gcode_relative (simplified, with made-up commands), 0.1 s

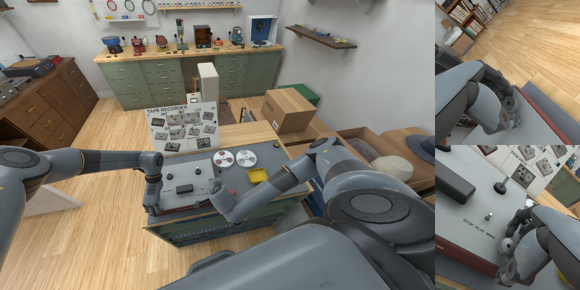R 403 -109 68, -1 1 -100, 98 -21 -1, 20, tips 17 21 107, 26 72 109, 6 44 74, -13 40 66. L 438 158 84, 0 -1 -100, 94 -35 0, 35, tips 17 -21 123, 26 -73 125, 6 -73 125, -15 -73 121. Base. Head -19 49. Camera 124 -27 754, 62 -22 -75, -33 -94 0

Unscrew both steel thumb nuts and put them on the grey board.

T1 G91 G1 X-0.1 Y0.1 Z0.6 A0.0 B0.2 C-2.3 S20.3
T2 G91 G1 X-0.5 Y-0.3 Z-0.2 A-0.1 B-0.3 C-2.3 S35.4
